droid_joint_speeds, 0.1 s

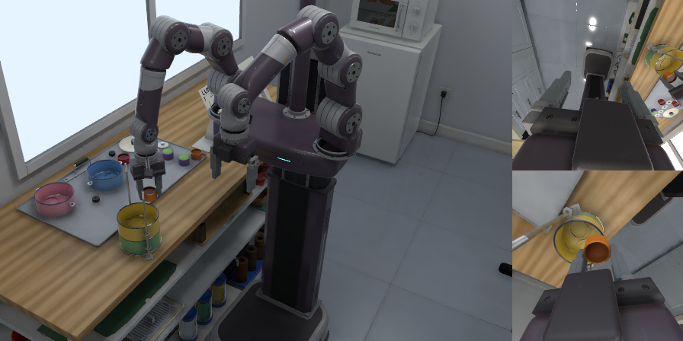R joints 15 22 36 107 0 15 111, 369 -270 181, 0 0 -100, -81 58 0, 44. L joints -21 9 19 97 0 55 21, 410 57 387, 0 0 -100, 0 -100 0, 94. Torso joints 883. Base. Camera 1352 652 1174, -72 -41 -56, -51 86 4

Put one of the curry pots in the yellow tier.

[0.16, 0.31, -0.06, -0.32, 0.00, 0.08, -0.16, 0.60, 0.00, 0.02, 0.00, -0.02, 0.00, 0.01, 0.00, 0.00, -0.001, 0.000, 0.000, 0.00]
